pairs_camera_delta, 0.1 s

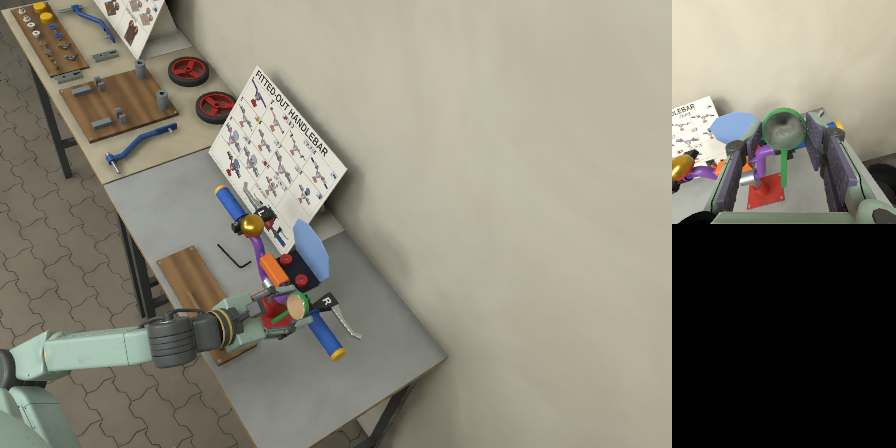R -81 155 1106, 72 -12 69, 39 89 -24, 54. Base. Camera 1263, 14 -61 -78

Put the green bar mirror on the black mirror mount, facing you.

position x=+18 y=-45 z=-13 rotation rx=-1.4 ry=+11.3 rz=-13.0 grip=-9 | base forward=+0 left=+0 turn_left=+0.0
